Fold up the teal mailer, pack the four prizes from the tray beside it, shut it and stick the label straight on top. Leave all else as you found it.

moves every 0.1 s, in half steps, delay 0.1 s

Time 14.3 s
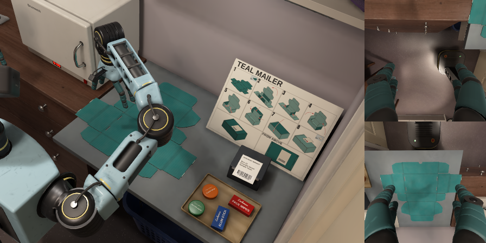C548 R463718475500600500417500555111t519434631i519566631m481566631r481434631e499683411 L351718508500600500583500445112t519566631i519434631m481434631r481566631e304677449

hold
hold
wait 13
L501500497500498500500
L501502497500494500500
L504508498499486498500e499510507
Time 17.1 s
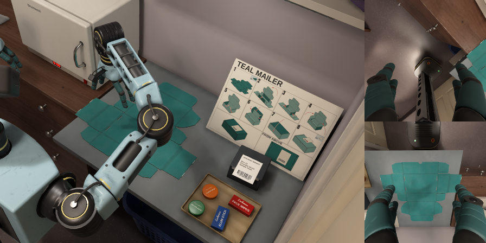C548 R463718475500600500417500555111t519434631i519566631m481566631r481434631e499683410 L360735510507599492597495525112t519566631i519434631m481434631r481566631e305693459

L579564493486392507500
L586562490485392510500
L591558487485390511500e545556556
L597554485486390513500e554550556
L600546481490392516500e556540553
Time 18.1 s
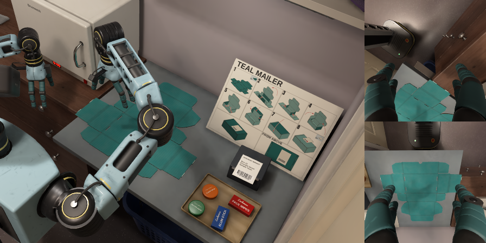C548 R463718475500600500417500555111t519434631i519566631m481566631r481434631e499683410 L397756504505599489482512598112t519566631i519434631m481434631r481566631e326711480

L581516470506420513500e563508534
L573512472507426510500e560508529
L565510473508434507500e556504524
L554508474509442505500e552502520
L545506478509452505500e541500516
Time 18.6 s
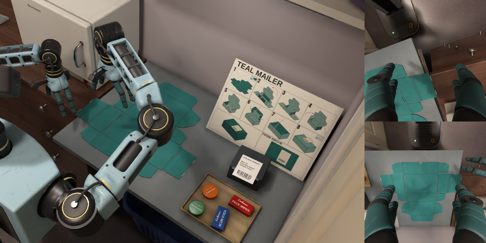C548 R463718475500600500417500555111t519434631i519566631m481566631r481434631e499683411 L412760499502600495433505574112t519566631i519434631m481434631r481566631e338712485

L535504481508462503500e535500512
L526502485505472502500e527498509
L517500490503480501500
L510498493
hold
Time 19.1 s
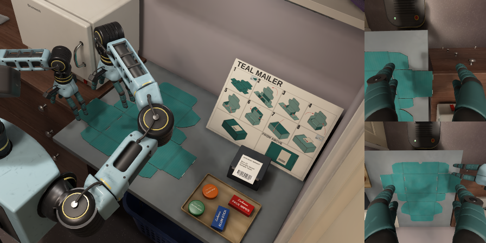C548 R463718475500600500417500555111t519434631i519566631m481566631r481434631e499683411 L418761496500600500417500556112t519566631i519434631m481434631r481566631e343712487

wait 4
L500500496
L499498494
hold
hold
L501498497
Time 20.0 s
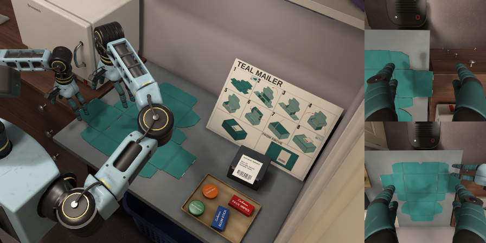C548 R463718475500600500417500555111t519434631i519566631m481566631r481434631e499683411 L418761496500600499417500556112t519566631i519434631m481434631r481566631e342712487

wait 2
R539522497502500499500t500509500i500491500m500491500r500509500e521498483 L501512497t500490500i500510500m500510500r500490500
R576546497504500498500t500512500i500488500m500488500r500512500e543506469 L501524497t500488500i500512500m500512500r500488500
R609566497t500511500i500489500m500489500r500511500 L501532497t500489500i500511500m500511500r500489500
R623572497504500498500t500511499i500490499m500490499r500510499 L503530496t500489500i500511500m500511500r500489500
R624574496504500498500t500510500i500489500m500489500r500511500 L501528497t500490500i500511500m500511500r500489500
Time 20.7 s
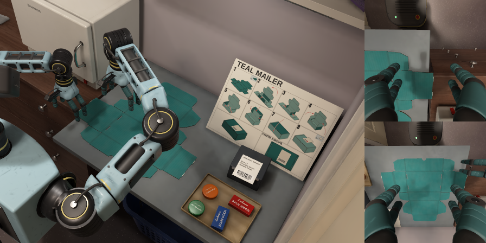C548 R474725475501600501417500555091t519447631i519554632m481554632r481446632e507686405 L418764496500600499417500555091t519553631i519446631m481446631r481554631e343713487

R623574497505500496500t500503500i500495500m500495500r500505500 L498526496t500497500i500505500m500505500r500495500
R620574496505500496500t500513500i500480500m500480500r500520500 L498524496t500488500i500520500m500520500r500480500
R621574498505500496500t500503500i500496500m500496500r500504500 L499522498t500497500i500504500m500504500r500496500
R623572497505502496500t500513499i500483499m500483499r500517499 L501524497t500487499i500518498m500518498r500482498
R623574497505502496500t500496499i500506499m500506499r500494499 L501524497t500503499i500494499m500494499r500506499
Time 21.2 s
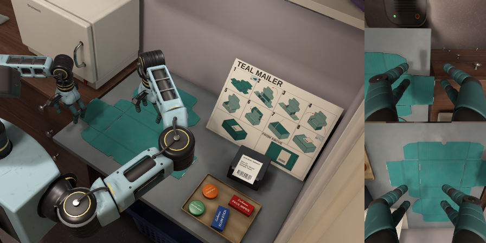C548 R499740475502600504416500555063t519459631i519539632m481539632r481461632e515693397 L418770496500600499417500556063t519541632i519461632m481461632r481539632e342715487

R623574497505502496500t500495500 L501522497t500505500
R621574498506500495500 L499520498t500507500
R621574498i500504500m500504500r500496500 L499516498
R619574498507500497500 L499512498
R606576498 L499508498
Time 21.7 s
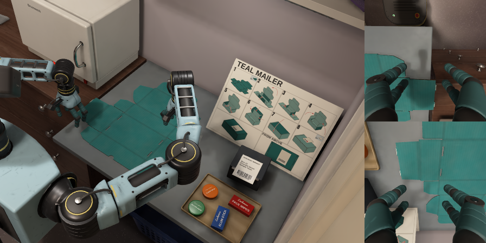C548 R524756475504600506417500555071t519456631i519544631m481544631r481456631e518700394 L419774496500600499417500555071t519544631i519456631m481456631r481544631e342717486

R585578497 L499508498
R552580497503500496500 L499506498
R526576499 L499506498
R507562501 L499506498
R500544500 L498506496
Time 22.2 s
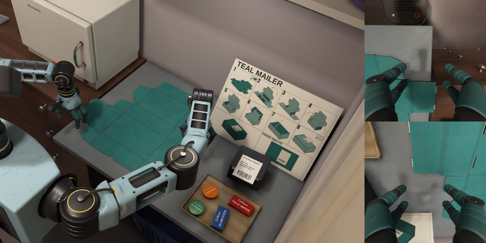C548 R538772474505600508417500555072t519456631i519544631m481544631r481456631e516708396 L419776496500600500417500555072t519544631i519456631m481456631r481544631e343717486

R497526499 L498504496
L499502498
L499500498
hold
hold
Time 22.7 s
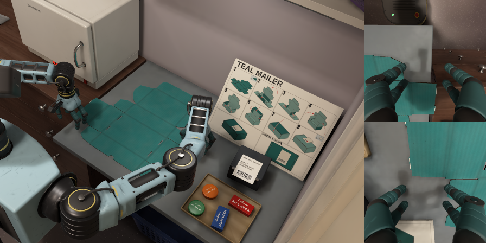C548 R538777475506599509417500555072t519456631i519544631m481544631r481456631e516709396 L419777496500600499417500556072t519544631i519456631m481456631r481544631e343717486

hold
R498498496
R497496495
hold
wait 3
R501522502 L501522502
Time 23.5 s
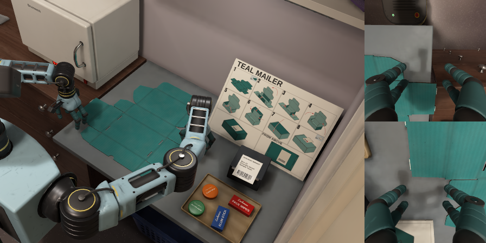C548 R538776474506599509417500555072t519456631i519544631m481544631r481456631e516709396 L419777496500600499417500556072t519544631i519456631m481456631r481544631e342717486

R502542504 L502540504
R502548504 L502546504
R501538502 L501538502
R500528500 L499528498
R499534498 L499532498501500502500
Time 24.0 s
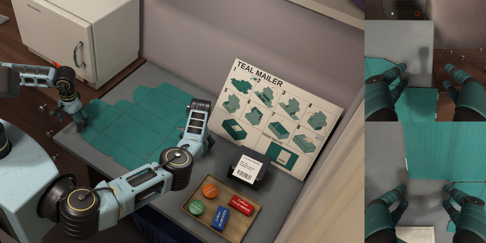C548 R538781475506599509417500556072t519455631i519543631m481544631r481456631e514712399 L419782496502600499417502555072t519544631i519456630m481456630r481544631e343719486

R502534499 Li500500501
R502534499500500500500t500502501 Lm500500501
Ri500502501
L502528499i500501502m500501502
Rt501503501
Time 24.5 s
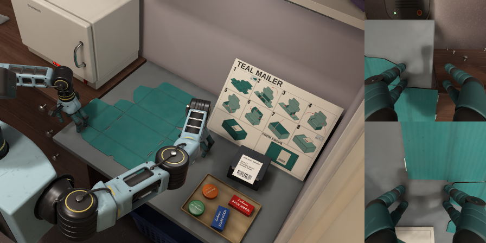C548 R538781475506600508417500556072t518454631i519543630m481544631r481456631e512712400 L419783496505600498417505555072t519544631i519455630m481455630r481544631e342720485

Rt501504501 Li500501503
R501524497i500503502 L504520498
R495508494 L511504499
R489500490t501504501i500503502 L509496496
R481500487502500499500t501504501 L505496491
R474502477i500503501 L489498481m500499501
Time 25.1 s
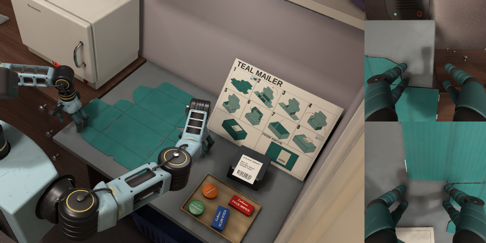C548 R537781475505600508417500556071t519456631i519544632m481544631r481456631e515712397 L420782496503600498417504556070t519544631i519458632m481457632r481544631e343720486

R462502467 L472500469m500499500
R452502456 L458500458i500497500
R448502452 L453502452i500498500m500499499
R454504455i500502500 L455502457
R463504464t500499500 L464502466i500498499
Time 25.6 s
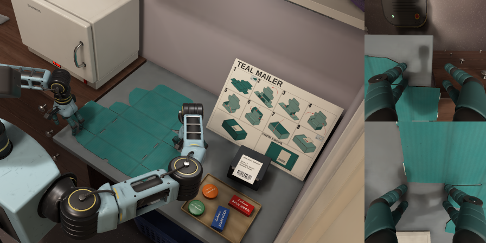C548 R530781468506599509417500556069t519458632i519544632m481544631r481456631e521710387 L414782490501600500417501556071t519544631i519457632m481456632r481544631e336719484

R480498476i500502499 L471496476
R497486488 L474484483
R509480496t499499499 L480480490i500499499
R508482498i500500499 L486482493i500500499
Rt500499500i500499500 Li500501500
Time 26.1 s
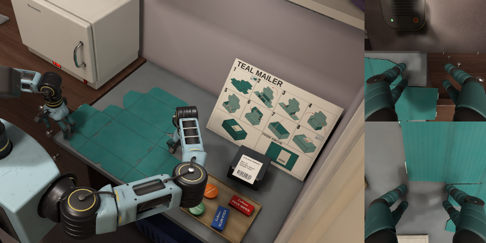C548 R528779465506599509417500556072t519457631i519546631m481544631r481456631e523709385 L408780486500600500417500556073t519544631i519455631m481456631r481544631e332717482

Rt500499500i500498500 Li500501500
hold
Ri500499500
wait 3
L497502499
hold
hold
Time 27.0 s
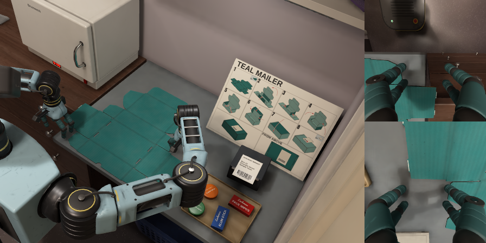C548 R528778465506599509417500556072t518456631i519544631m481544631r481456631e523709385 L408779486500600500417500556072t519544631i519456631m481456631r481544631e331716482

L499500498
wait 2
R478480482503498507500t500507491i500488485m500488485r500512485 L508480494497500493500t500493491i500512485m500512485r500488485
R453464463507498514500t500515482i500485482m500485482r500515482 L515464489491500486500t500485482i500515482m500515482r500485482
R427464440509498524500t500514483i500487483m500487483r500513483 L524464482488500479500t500486483i500513483m500513483r500487483
R409480426512498530500t499509488i500492489m500492489r500508489 L532478478483500475500t500490488i500508489m500508489r500492489e487492495
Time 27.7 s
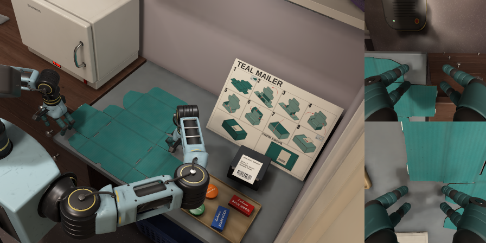C548 R524775462502599511417495555048t519468619i519532618m481532618r481468618e525708378 L409776485504600497417505555048t519532619i519468618m481468618r481532618e330715481

R399494418512498534500t500508493i500492493m500492493r500508493 L535492476482500471500t500492493i500508493m500508493r500492493e488494494
R395502415513498536500t500502499i500497498m500497498r500503498 L536500478478500468500t500498500i500503499m500503499r500497499
R392504414512498539500t500506497i500490495m500490495r500510495 L536504478480500467500t500494497i500510495m500510495r500490495
R392506414512498539500t500502499i500498499m500498499r500502499 L535504476480500467500t500498499i500502499m500501499r500498499
R395504415511498537500i500499499m500499499r500501499 L533504477481500469500i500501499m500501499r500499499
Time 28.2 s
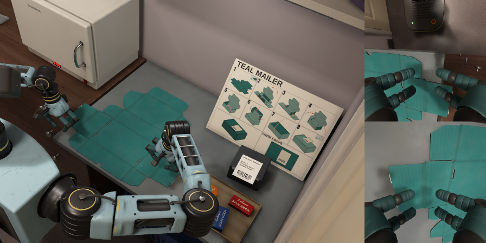C548 R503774447479596520420472553027t518478609i519521609m481521609r481479609e528710359 L417775481524596484420529553027t519522610i519479609m481479609r481521609e328715480

R402506420512496534500 L530504479483500473500
R428508442508498527500 L524508484488500479500
R453512463 L515512489491500486500
R478510482
R489506492500498504500
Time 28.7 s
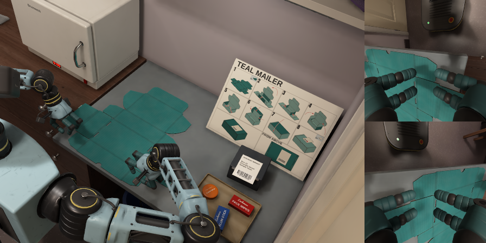C548 R487776435462589526426454550028t518478609i519522609m481522609r481478609e528711348 L422776477538589474426546550028t519522609i519478609m481478609r481522609e326717479

hold
hold
hold
hold
R502526504 L502524504
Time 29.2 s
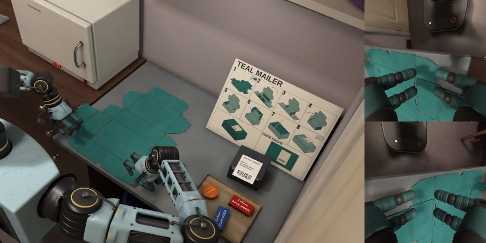C548 R486776434461588526427453549028t518478609i519522609m481522609r481478609e528711348 L422776477539588474427547549028t519522609i519478609m481478609r481522609e326717479

R503548507 L504548509
R503556507 L506556508
R502546504 L503548505
R500528500 L500528500
hold
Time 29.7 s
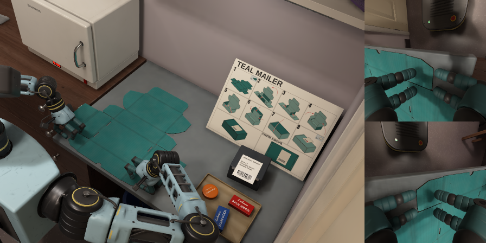C548 R487785436461588526427453549027t518479608i519522609m481522609r481479608e527714350 L423785478539588474427547549027t519521608i519478609m481478609r481521608e328720479

Rr500499501
Rr500498502
Rt500497502 Lt500503502r500503502
Rt500497503r500497503
R492502502t500496503r500496503 L504504494t500504503r500504503
R485500505 L510500489
R480496510t500496503r500495503 L515496486t500504503r500504503
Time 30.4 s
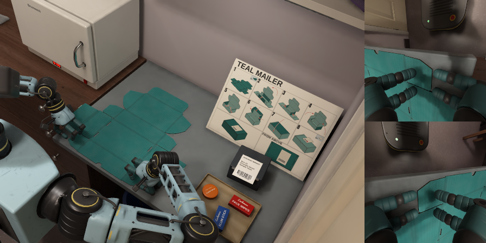C548 R486785436461589526426454549027t518479608i519522609m481522609r481479608e527714351 L424785478538589474426546550027t519521608i519478609m481478609r481521608e329720479

R484492508t500496503r500496503 L514492487t500504503r500504503
R489484505 L511484490
R491474504 L507474492
R487462506t500498500i500499499m500499499 L511462490t500502500i500502499m500501499
R480452510t500503498i500496498m500496498r500505497 L515452486t500497498i500505498m500505498r500495498
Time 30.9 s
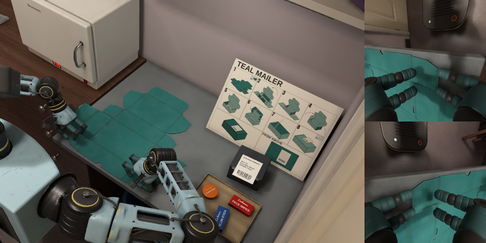C548 R484781437461589526427453549032t518473611i519522609m481522609r481473611e528714352 L426781477538589474426546549032t519527611i519478609m481478609r481527611e330720480

R469446515 L525446479r500494497
R459446522e504484531 L537446471
R445454533501500502500 L552454464i500501499
R435468540t500504499i500499500m500499500r500506498 L563468456t500496498r500494497
R431488542t500503499i500498499m500498499r500505498 L567488455498500496500t500497499i500501499m500501499r500495498
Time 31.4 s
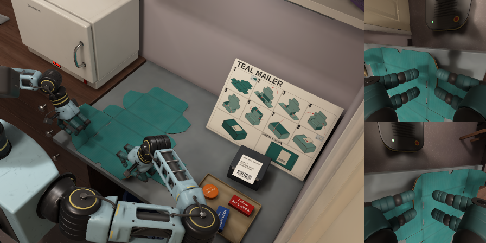C548 R477770442462589526426454550023t518479607i519518607m481518607r481479607e528711358 L432770472538589474426546550023t519522607i519483607m481483607r481521607e335719483

R437512539503500505500t500502500r500505499 L562510457497500495500t500498500r500496499e553520514
R445528533506500508500t500501500i500497499m500498499r500504499 L553528463496500491500t500498500i500502499m500502499r500496499e541522507
R451540528508500512500i500499500m500499500r500502500 L546540467492500488500t500501501i500500501m500499500r500498501
R458548524511500513500t500496501i500501501m500501501r500499501 L540548472491500486500t500507503i500494503m500494502r500505503
R464542522511500513500t500495502i500506503m500506503r500494503 L534544475491500486500t500507503
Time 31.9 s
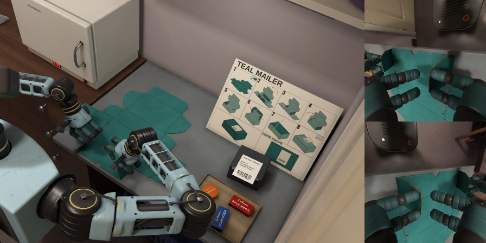C548 R467775449457586528429449548018t518482607i519516606m481516606r481484606e527715368 L444775465542586471428551548020t519519608i519483607m481482607r481518607e344724484

R469538515509500509500t500495503 L525540477494500487500t500506502
R477536509t500495503 L518536482m500498501r500502501
R494516501 L502516495501500497500
R518484487498502496500 L481482511504498503500
R540452472496502491500 L458452524506498508500
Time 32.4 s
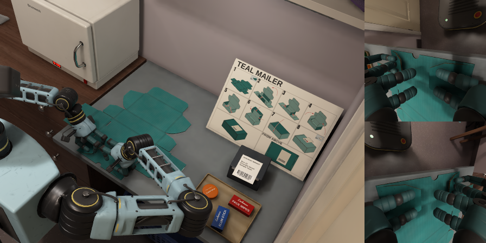C548 R463780451454583531431445547029t518476610i519521609m481522609r481478609e526719369 L446780463546584469431555547030t519524609i519478609m481478609r481522609e345727483

R556432460492500488500 L441432535508500512500
R573432463492500488500 L438432552508500512500t500499500
R591442477493500490500t500501499 L442442574505500511500t500498500
R602462504t500502499 L463464598503500507500
R607486538 L493486614
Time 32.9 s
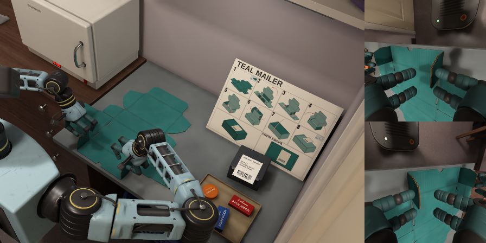C548 R479768446461588527427452549028t518477610i519521609m481522609r481478609e528711360 L436768475540588474427548549029t519523610i519478609m481478609r481522609e337719484

R604502565 L518502620
R600512579 L533512624
R600514583499500498500 L538514626
R598516584e484506578 L539516623503500501500
R590520581 L538518612
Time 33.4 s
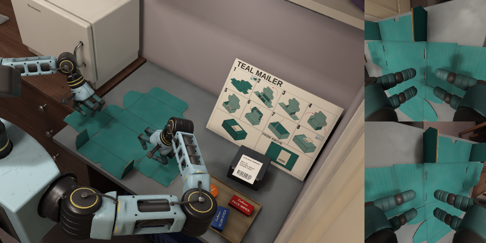C548 R500770460460588526427453549027t518478609i519522609m481522609r481478609e527713370 L441770500539588472427548549028t519522610i519478609m481478609r481522609e349720487

R575526573 L538524597
R558532565 L537532578
R546536558 L536536565
R498500501500500500500 L498500501500500500500
hold
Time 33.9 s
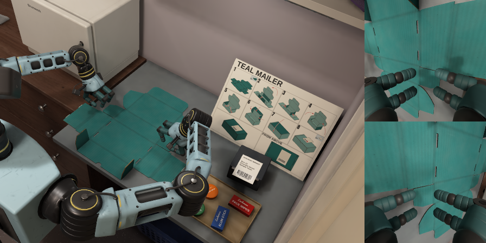C548 R512775473460588526427452549027t518478609i519522609m481522609r481478609e522715383 L446773511539588473427547549028t519522610i519478609m481478609r481522609e358721488

hold
hold
hold
R498500501 L498500501502498499500
R506508513 L496500502508490498500
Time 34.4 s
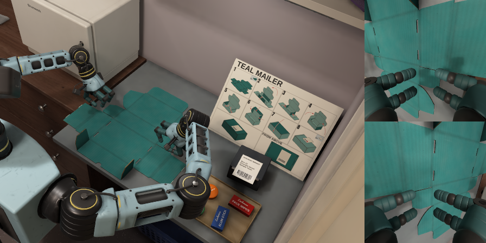C548 R509773469460588526427452549027t518478609i519522609m481522609r481478609e524714380 L447773511539588473427547549028t519522610i519478609m481478609r481522609e359721488

R514518524 L495500504516480497500
R517526532501502497500 L496498506522470494500
R519528531 L501502511525468492500
R513530523 L511516532526468494500
R508528512 L522534551524472495500
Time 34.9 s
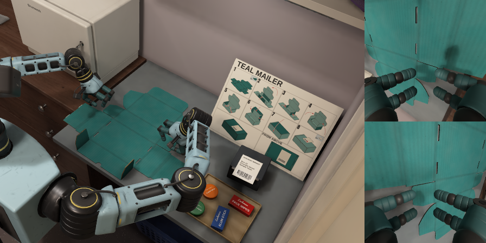C548 R513778475461588526427453550027t518478609i519522609m481522609r481478609e521716386 L447774514545589493420543542028t519522610i519478609m481478609r481522609e352721487

R503530505 L522548550518480496500
R502528499 L515554531
R499526498 L504546513506494499500
R496520497 L501534502
R490512503 L506518495
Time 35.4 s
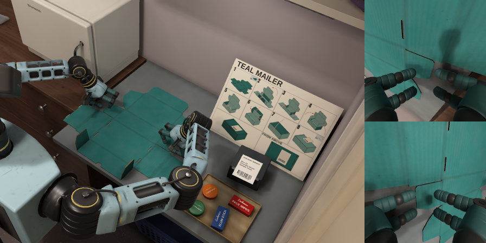C548 R513784476461588526427453550027t518478609i519522609m481522609r481478609e519719388 L450783521546589504417541538028t519522610i519478609m481478609r481522609e356724486

R484506508 L515508489
R484496508 L515498489
R489490505 L511490490
R491478504 L509480491
R491470504 L509472491
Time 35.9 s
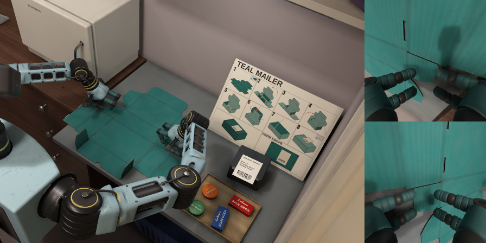C548 R512783477461588526427453550029t518476610i519522609m481522609r481477609e519719389 L452783520546589504417541538031t519525610i519478609m481478609r481522609e357724487

R490472503 L507474492t500497499
Rt500503499r500502500 Lt500495498
Lt500494498
R494496501r500503500 Lt500494497
Rt500504499r500503499 Lt500493497
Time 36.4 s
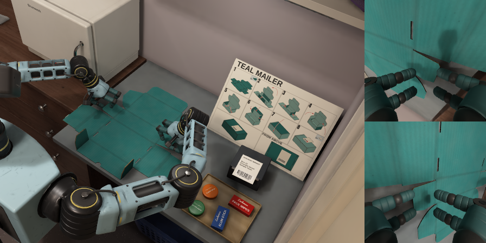C548 R511780477462589526427453550029t518476610i519522609m481522609r481476610e519717388 L452780520546589504417541538031t519525610i519478609m481478609r481522609e357723487

Lt500493497
R492498502r500504499 L505496493t500493498
R487484506t501504498 L513482489t500493498
R478466510t501505498 L521466483t500493498
R465454519 L533454476t500492498
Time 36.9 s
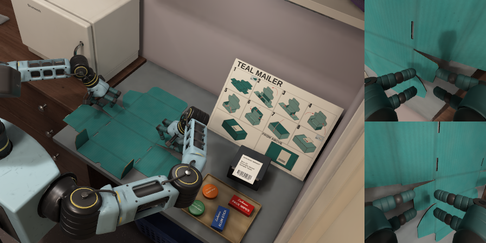C548 R511778478462589526427454550028t519477609i519522609m481522609r481478609e519716388 L453777520546589505417541538030t519524609i519478609m481478609r481522609e357723487

R453452527 L544452468
R441462535t500503500 L560460458
R439466540t499498501r500499501 L562466459499500498500t500499500
R438486537501500502500r500498501 L559486456493508499500t500504501
R442508532504500503500 L553510457485518496500t500505502
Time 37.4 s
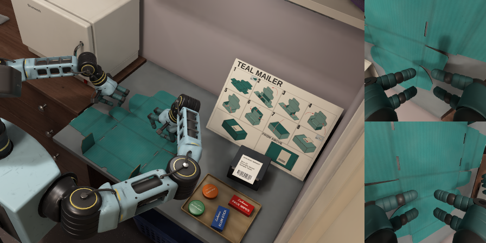C548 R500771485461588526427453550026t519480608i519522609m481522609r481479609e517713394 L464770512546589503418542538023t519517608i519478609m481478609r481522609e365721488

R451526528506500508500t500498501 L547528460475526494500
R457534527508500512500r500499500 L544536461472532491500t500502501
R462540523509500514500 L539540466470534492500
R467540518508500512500 L532544469471532494500t500501500
R475540512 L524542475478524495500
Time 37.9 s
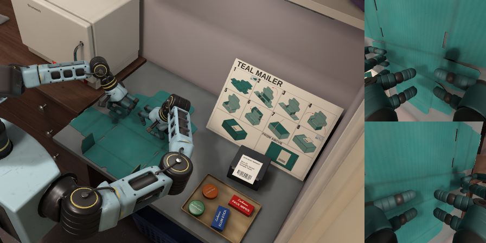C548 R491777491455584530430446547027t519478609i519522609m481522609r481478609e512719398 L472777505547585476428552546028t519522609i519478609m481478609r481522609e377725485

R483530506 L514532482
R504502494501500497500 L493502499496504502500
R525468479497500495500 L470468516503500505500
R546440467495500489500 L450440530511496508500
R560428458491500486500 L437428539517492512500
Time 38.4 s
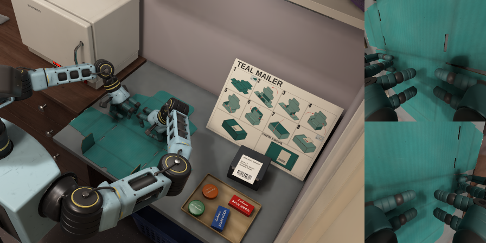C548 R493777490456585530430447547027t519478609i519522609m481522609r481478609e513718397 L471777505545585471430553547028t519522609i519478609m481478609r481522609e379725484

R553432453489500481500 L436430533521488516500
R540442454484500476500 L441440521524486522500
R523460465486500480500 L460460510519488517500
L477478502
hold
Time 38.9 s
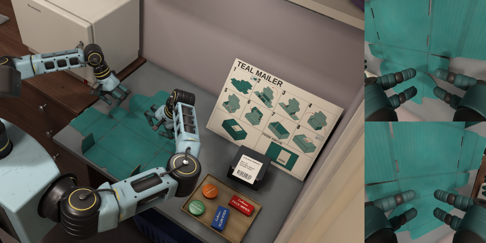C548 R501766482467592523424460551027t519478609i519522609m481522609r481478609e518710393 L461766510537592486421539548028t519522609i519478609m481478609r481522609e369718488

hold
hold
hold
R527504483497500495500 L492508506500506509500
R557510466493500490500 L483518515500510518500
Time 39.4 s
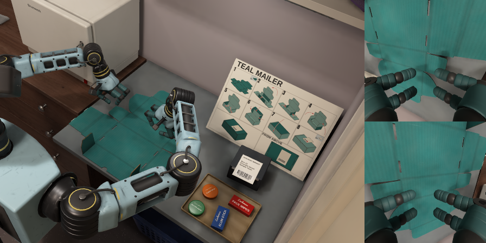C548 R502766481468592522424461552027t519478609i519522609m481522609r481478609e518710393 L460766511536592486421537548028t519522609i519478609m481478609r481522609e369718488

R584516453491500486500 L479532521500514522500
R590522448491500486500 L477542522500512522500
R578536454492500488500 L479554517501508515500
R560552463493500490500 L483560510
R537564476 L489558505
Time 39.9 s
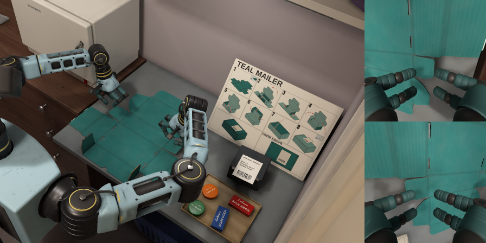C548 R518772472476596516421471554027t519478609i519522609m481522609r481478609e521710388 L456775515522596484420528554028t519522609i519478609m481478609r481522609e376718487

R520568486 L493550503
R508560494 L496542500
R498548496 L498534496
R492530502 L505522493
R487516504 L510512489
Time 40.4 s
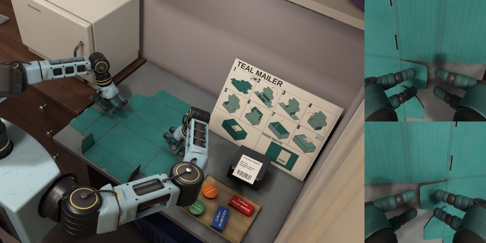C548 R520784471477596515420472554027t519478609i519522609m481522609r481478609e520715388 L456784515522596484420527554028t519522609i519478609m481478609r481522609e377722486

R486504507 L513502489
R486498507 L513498489
R487490506501500502500 L509490491499500498500
R487482506504500503500 L509482491498500496500
R486474507504500505500 L510474489497500495500
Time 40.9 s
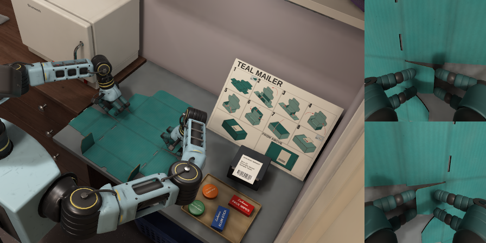C548 R518784473476596516421472554028t519477609i519522609m481522609r481477609e519715389 L458784513523596484421528554028t519522609i519478609m481478609r481522609e378722486

R484468508504500505500 L512468488497500495500
R480464510503500507500 L515464486497500493500
R475462512504500509500 L521462483494500492500
R470464516508500512500 L525464479492500488500
R465466519509500514500 L531466476491500486500
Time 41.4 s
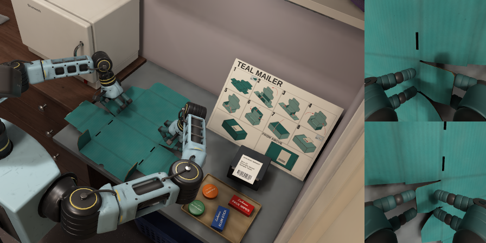C548 R514777475472594519422466553028t519477610i519522609m481522609r481478609e520713389 L462777511528594481422534553028t519522609i519478609m481478609r481522609e378720486

R458470524510500515500 L539470470490500485500
R449476529510500515500 L546476467490500485500
R445484533511500515500 L551484462490500485500
R443492534511500515500 L553492462488500484500
R447508532511500515500 L551508462488500484500
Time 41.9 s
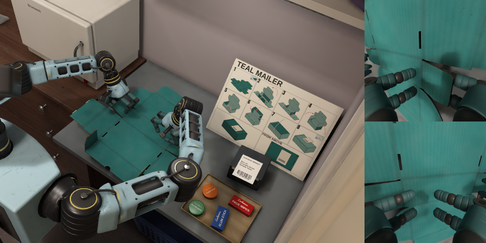C548 R504773482462589525426455550028t519477610i519522609m481522609r481478609e518714392 L472773504537589474426545550028t519522609i519478609m481478609r481522609e382721485

R451522528510500515500 L544522468490500485500
R458534524510500515500 L537534471491500486500
R467540518509500514500 L529540477494500487500
R476540514 L520540482496500491500
R486530507 L510530489
